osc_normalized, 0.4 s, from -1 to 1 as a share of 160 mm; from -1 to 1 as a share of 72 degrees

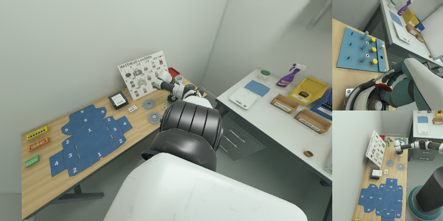R 158 -716 890, -10 3 -99, -87 -48 7, 15, tips 15 32 125, 24 62 126, 6 62 125, -10 41 60, -21 40 54. Base. Head -69 54. Camera 16 -75 1553, 22 -54 -81, -93 -37 0

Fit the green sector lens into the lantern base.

[0.005, -0.004, 0.072, 0.000, 0.000, 0.000, 0.69, 0.000, 0.000, 0.000, 0.000, 0.000, 0.000, 0.000, 0.000, 0.000, 0.001, -0.002, 0.020, -0.002, 0.000, 0.009, 0.000, 0.000, 0.000, 0.000, 0.000]
